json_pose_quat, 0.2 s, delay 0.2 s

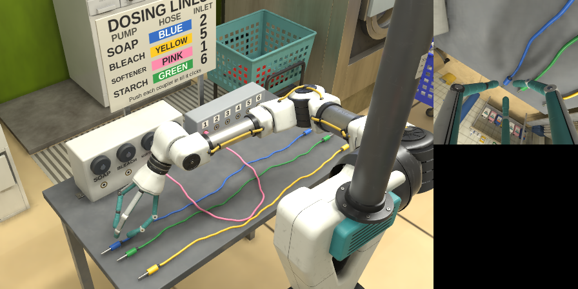R 512 210 53, 2 59 -81, -99 -7 -8, 36, tips 0 -25 200, 21 12 200, -21 12 200. Base. Camera -304 490 1024, 63 -46 -63, -59 -81 0
{"arm": {"position": [0.512, 0.210, 0.053], "rotation": [0.239, -0.703, 0.639, 0.200], "gripper": 0.036, "thumb": [0.000, -0.025, 0.200], "index": [0.021, 0.012, 0.200], "middle": [-0.021, 0.012, 0.200]}, "base": [0.000, 0.000, 0.000]}

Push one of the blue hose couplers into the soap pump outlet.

{"arm": {"position": [0.510, 0.223, 0.022], "rotation": [0.243, -0.705, 0.635, 0.202], "gripper": 0.035, "thumb": [0.000, -0.023, 0.200], "index": [0.020, 0.011, 0.200], "middle": [-0.020, 0.011, 0.200]}}
